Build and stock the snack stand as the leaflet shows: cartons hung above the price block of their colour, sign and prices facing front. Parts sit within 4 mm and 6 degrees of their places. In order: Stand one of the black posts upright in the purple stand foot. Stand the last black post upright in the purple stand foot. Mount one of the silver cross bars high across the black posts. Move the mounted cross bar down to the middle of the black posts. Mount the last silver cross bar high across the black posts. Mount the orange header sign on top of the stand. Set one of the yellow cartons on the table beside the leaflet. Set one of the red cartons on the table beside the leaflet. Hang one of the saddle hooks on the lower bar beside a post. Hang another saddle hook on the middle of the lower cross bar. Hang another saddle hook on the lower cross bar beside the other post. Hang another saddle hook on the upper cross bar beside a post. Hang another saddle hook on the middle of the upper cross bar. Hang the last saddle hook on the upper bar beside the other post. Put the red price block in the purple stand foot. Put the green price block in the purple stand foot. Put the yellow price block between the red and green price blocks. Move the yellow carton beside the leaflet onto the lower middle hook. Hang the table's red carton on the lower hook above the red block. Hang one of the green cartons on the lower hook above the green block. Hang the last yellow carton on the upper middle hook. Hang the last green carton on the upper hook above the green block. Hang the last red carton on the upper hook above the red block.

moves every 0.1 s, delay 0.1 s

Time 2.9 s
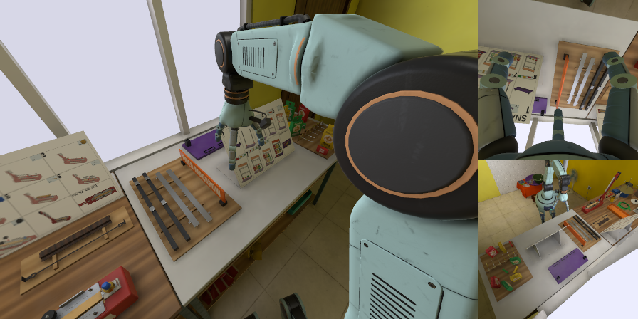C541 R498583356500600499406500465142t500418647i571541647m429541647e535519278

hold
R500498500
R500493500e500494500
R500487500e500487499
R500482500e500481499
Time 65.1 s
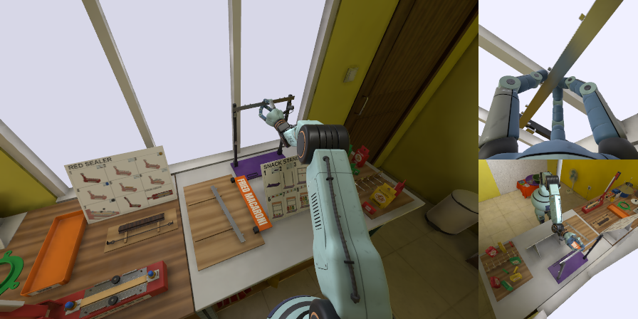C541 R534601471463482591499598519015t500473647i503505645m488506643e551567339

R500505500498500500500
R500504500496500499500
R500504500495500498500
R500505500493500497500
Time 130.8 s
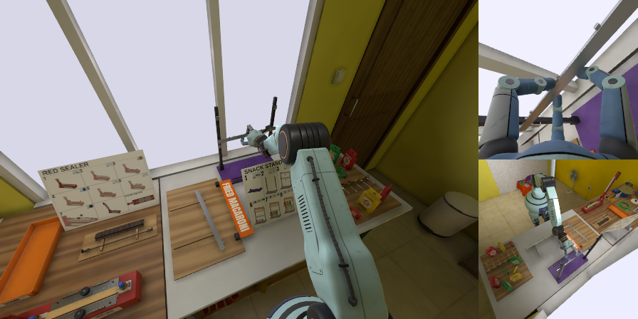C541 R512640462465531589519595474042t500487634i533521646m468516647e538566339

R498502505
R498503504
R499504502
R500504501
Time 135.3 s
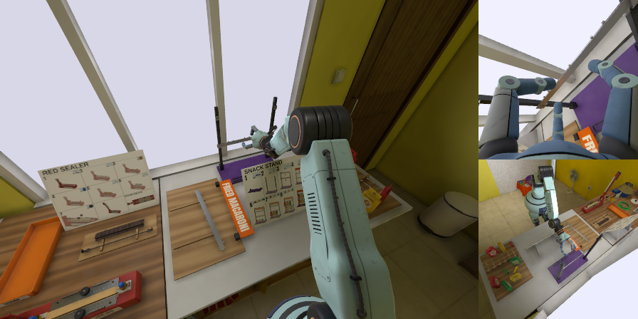C541 R517633447466536587519593469072t500487634i552530647m448529647e541551331

R502496497
hold
R500500500
hold
Rt500499501
Rt500491506i503502500m497502500
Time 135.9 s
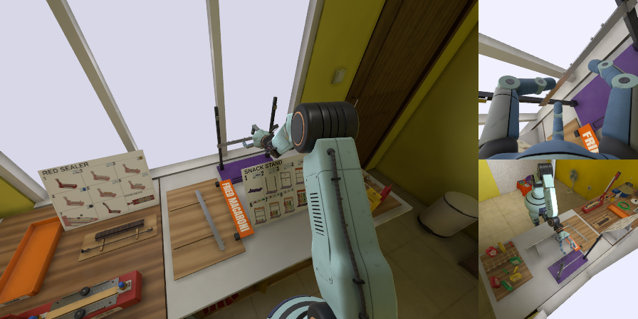C541 R518631445466536587519593469072t500487634i552530647m448529647e541548328

Rt500471515i509505501m491506501
Rt500448515i514508501m488507501
Rt500446506i513507500m488507500
Rt500460497i509505499m490506499
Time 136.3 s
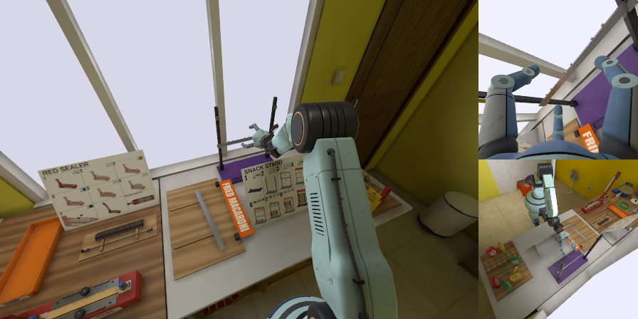C541 R518631445466536587519593469115t500447651i563536648m438536648e541548328

Rt500481496i506504499m493504499
Rt500493498
Rt500499500i502501500
Rt500499500
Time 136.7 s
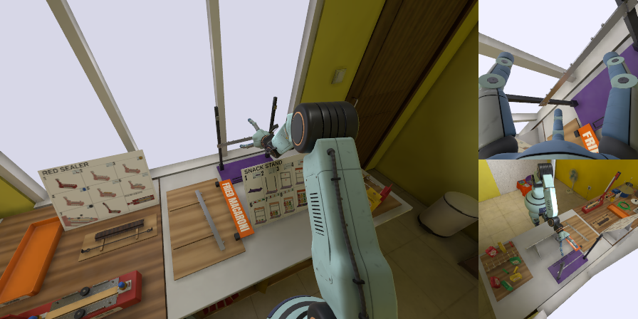C541 R518631445466536587519593469142t500419647i571541646m429541647e541548328

R498500499t500511500i490494500m509495500
R492501498500498499500t500512500i489494500m510494500
R481504494499493499500t500510499i491495499m509495499
R467508488497488498500t500507499i491495499m509495499
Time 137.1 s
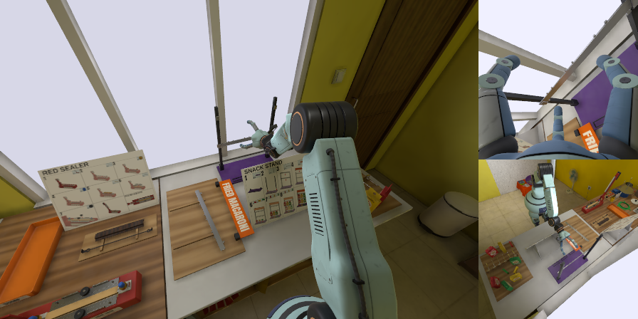C541 R515631445464537586521593469126t500429647i561535647m438536647e541548328

R457511483496485497500t500506500i490494500m510495500
R454512480496484496500t500505500i489494500m510494500
R455513477496483496500t500506500i489494500m511494500
R456514474496483495500t500507500i490494500m510494500
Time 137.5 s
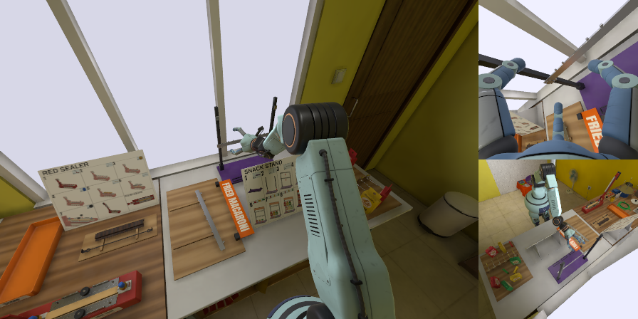C541 R497636437448543574532590470104t500436647i550529647m449529647e537549328

R458515472495483495500t500508500i490494500m510494500
R461515471495483495500t500508500i490494500m510494500
R463516469494482494500t500509500i490494500m510494500
R464517466494482493500t500509500i490494500m510494500
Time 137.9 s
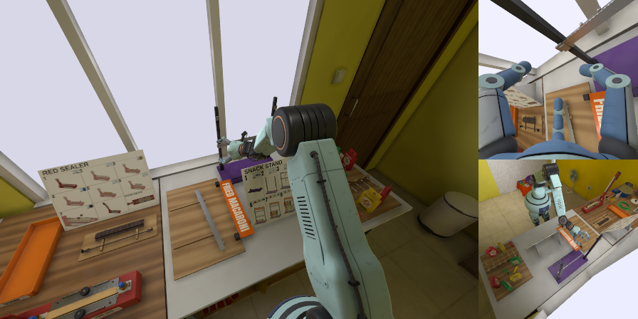C541 R479643424436552556546585474079t500446647i538522647m461522647e531549328

R467517464494482492500t500509500i496497500m505497500
R469518461494482491500t500512500i496498500m505497500
R473519460494482490500t500512500i497498500m504498500
R476519459495481488500t500501500m503499500
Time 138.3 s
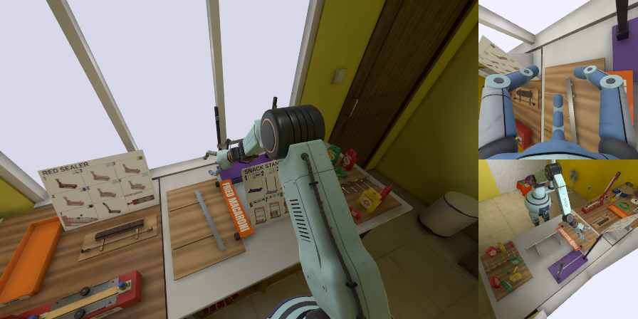C541 R464651407431564533562576481059t500459647i531518647m469518647e525550327

R479520458495480486500t500505499i490494498m510495498
R483520457495480485500t500503499i498499499m502499499
R488520459496481484500t500510498i492496497m508495497
R493518461497481482500t500503500i504503501m496502501
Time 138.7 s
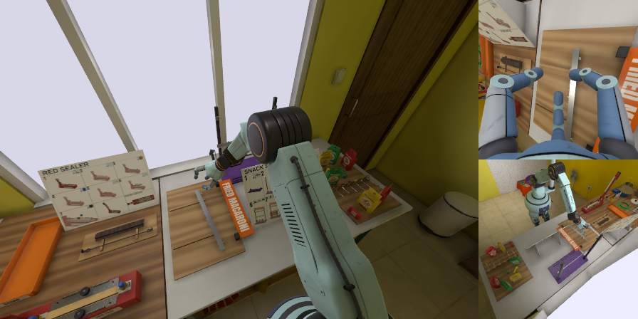C541 R456660388440579509579561497045t500465646i525514645m475515646e519550324

R498517464499481480500
R502516470501482480500t500498501i505503502
R504514476502483480500
R506512481504484480500
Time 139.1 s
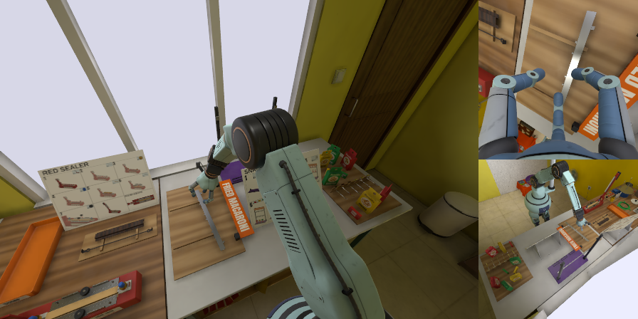C541 R456667374464593496591536521049t500467646i528516647m472516647e511550321

R508514485505484480500
R509519489506485480500
R509526492505488483500
R507533494503492489500
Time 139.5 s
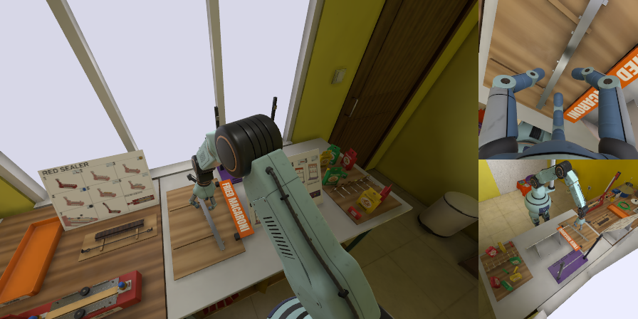C541 R461675368492600498590508543049t500467646i528517647m472517647e503552318

R505532496501496494500
R502522498
R500512499
hold
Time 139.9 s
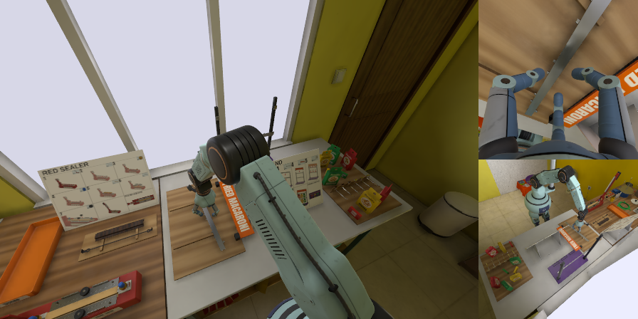C541 R463686366500600499588500548049t500467646i528517647m472517647e498559320

hold
hold
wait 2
R500502501
R500505501
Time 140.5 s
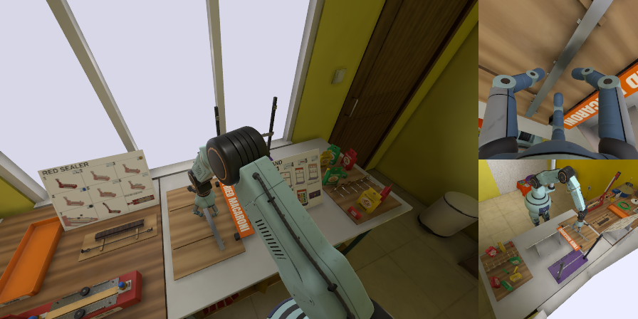C541 R463687366500600499588500548049t500467646i528517647m472517647e498560320

R500510501
R500513501
R501515501
R501516500
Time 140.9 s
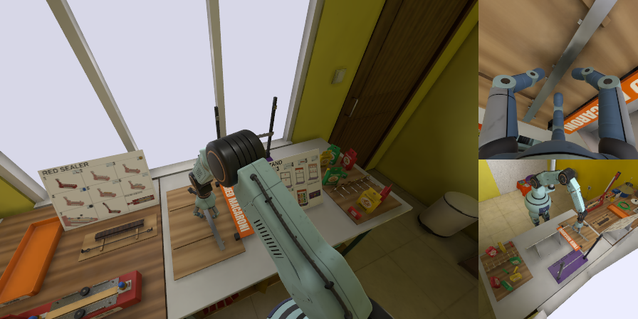C541 R463691367500600499588500548049t500467646i528517647m472517647e497563321

R500511500
R500507500
hold
hold
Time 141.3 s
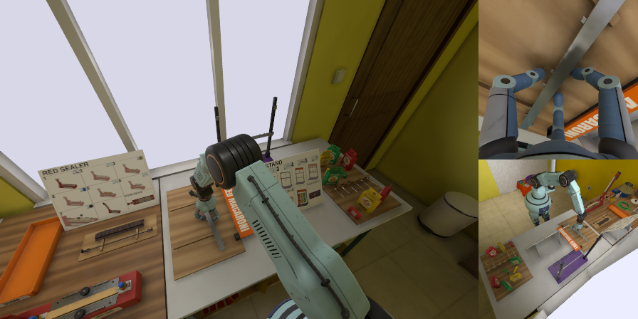C541 R463696367500600499588500548049t500467646i528517647m472517647e496566323

hold
Rt500504500i496497500m504497500
hold
Rt500504500i495497500m504497500
Rt500504500i495497500m504498500
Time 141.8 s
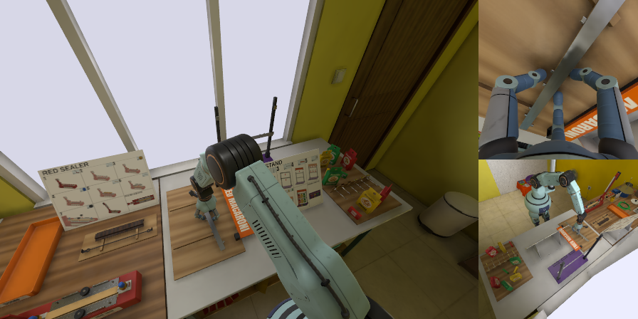C541 R463696367500600499588500548042t500471646i525514647m475514647e496566323

Rt500504500i495497500m504498500
Rt500504500i495497500m504498500
Rt500504500i495497500m504498500
Rt500504500i495497500m504498500
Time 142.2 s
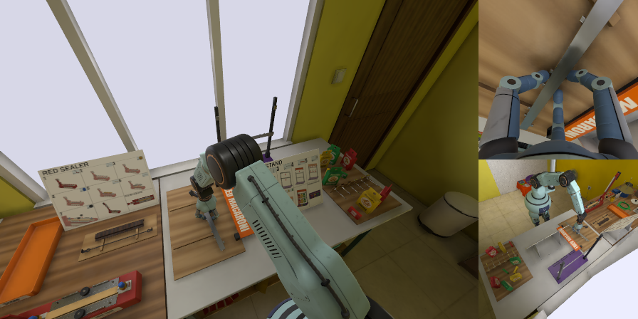C541 R463696367500600499588500548032t500475646i520512647m479512647e496566323

Rt500499500i495497499m505497500
Ri494496499m500499500
Ri494496499
Rt500506498i497497498m504497498
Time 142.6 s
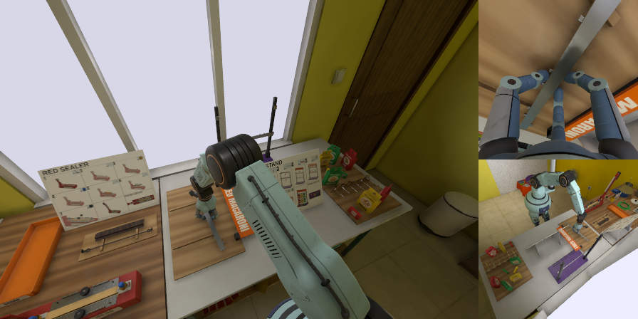C541 R463696367500600499588500548027t500474647i515510647m482511647e496566323

Rt500511497i494495496m510494496
Rt500514495i491493494m513493493
Rt500512496m509493495
Rt500510496i491492494m507493495
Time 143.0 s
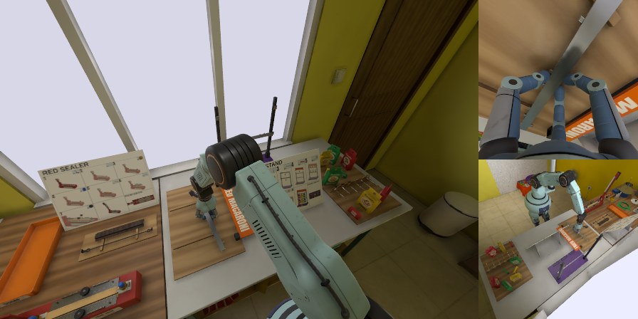C541 R463696367500600499588500548019t500476646i511509645m489510644e496566323

Ri493493495m505494497
hold
hold
hold
hold
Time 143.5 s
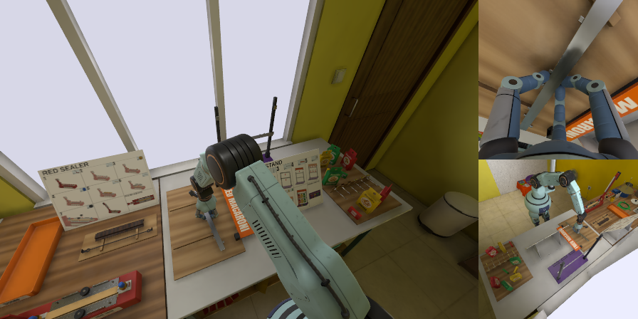C541 R463696367500600499588500548017t500476646i508509643m491509643e496566323

hold
R500499500
R500497500
R500492500
R500487500
R500483500
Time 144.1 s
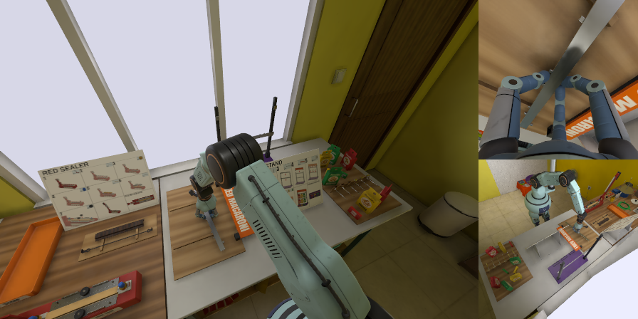C541 R463694367500600499588500548017t500476646i508509643m491509643e497565322

R500482500
R500484500
R500490500
R500495500
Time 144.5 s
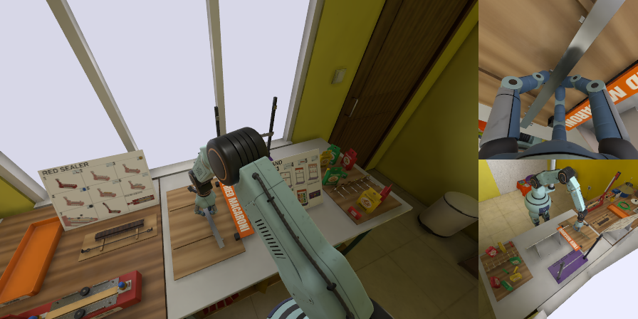C541 R463687367500600499588500548017t500476646i508509643m491509643e498560320

hold
hold
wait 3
R500496500
R500489501500501501500
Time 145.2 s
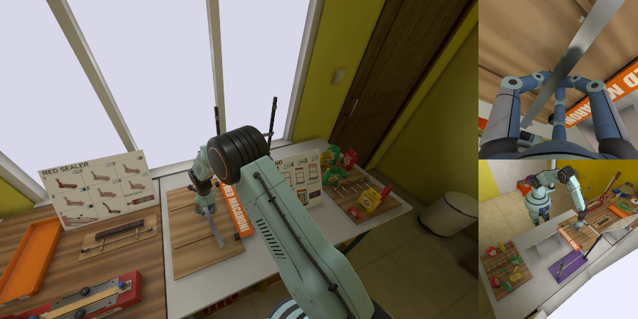C541 R463686367500600499588500548016t500476646i508509643m491509643e498559320

R502474502498505504500
R505461503496509508500
R508457504493514513500
R509458504490518517500
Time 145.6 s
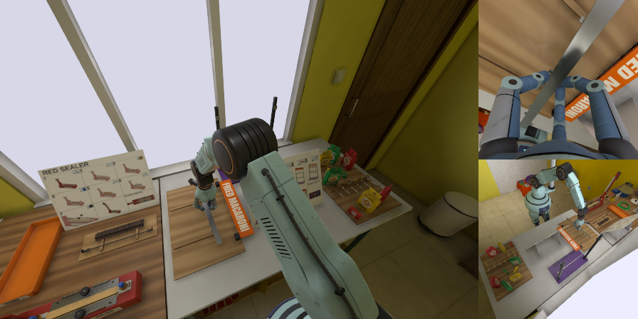C541 R464676367494600497591507542016t500476646i508509643m491509643e503552318

R508462507490519520500
R505464511491519522500
R504464516493519523500
R503464521495518523500
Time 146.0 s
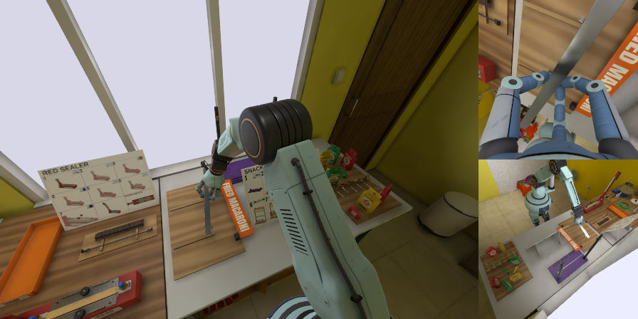C541 R465659370464593490592537513016t500476646i508509643m491509643e516543317

R504463527498518524500
R506462533501518524500
R510462537504519523500
R513462541506519523500
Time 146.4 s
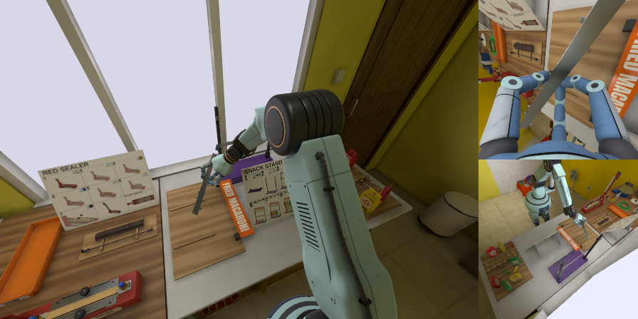C541 R466642382434575501574566488016t500476646i508509643m491509643e527539317

R518462545508520522500
R522464546509520521500
R527466547510520519500
R531469547511520518500
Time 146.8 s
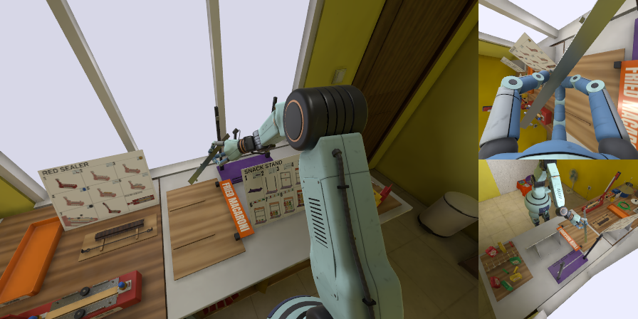C541 R473625401418549530545587479016t500476646i508509643m491509643e534537318

R534472545512521516500
R538476544513521514500
R542479543513522513500
R544483542513522512500
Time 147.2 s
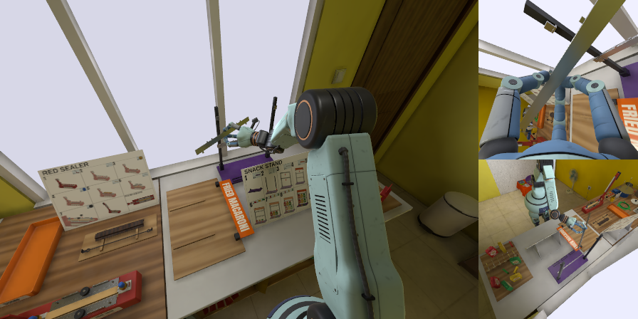C541 R488612422423522560517598486016t500476646i508509643m491509643e540539320

R545487542514523511500
R544490541514523509500
R537489542516521508500
R525487542516517507500
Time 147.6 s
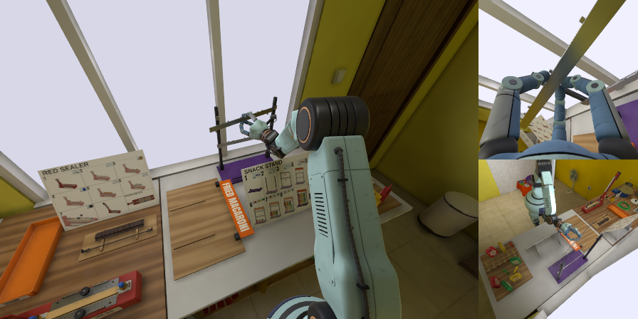C541 R508605441446497584500600503016t500476646i508509643m491509643e543545326

R509489535511511505500
R496491526505505502500
R492494515
R494498508501500500500
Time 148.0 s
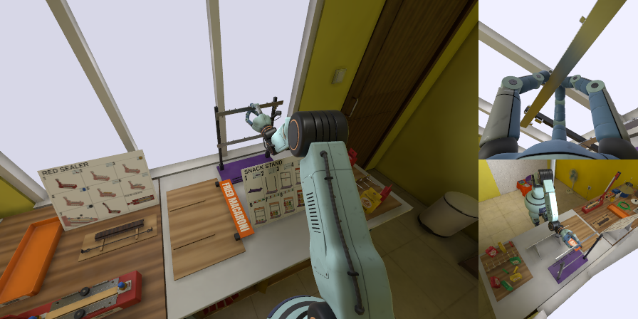C541 R515599456461480590495598519016t500476646i508509643m491509643e541556333

hold
hold
hold
hold
hold
